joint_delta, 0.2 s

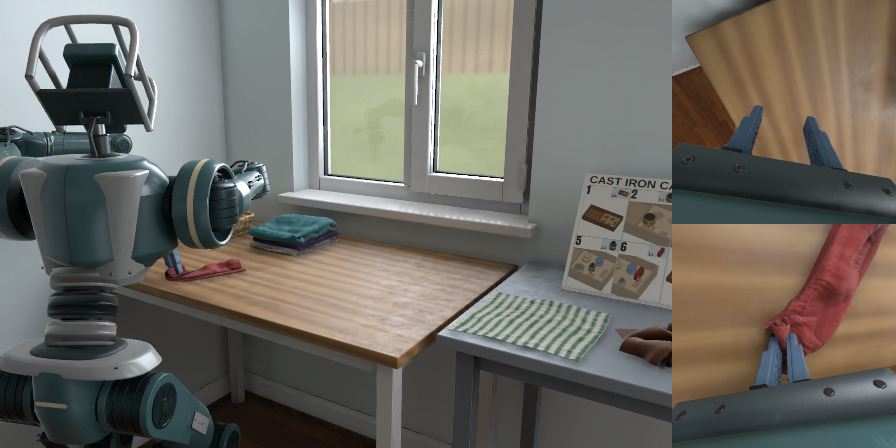R joints 90 -1 -101 86 -87 97 98, 380 29 780, -5 -30 -95, -18 -93 31, 8. L joints 111 41 -111 83 106 -85 73, 529 249 893, 0 0 -100, 57 -82 0, 50. Torso joints 263. Base. Camera -1077 -688 1291, 95 18 -24, 18 -98 -1

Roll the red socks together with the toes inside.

R503516506525493486494498 B500500500
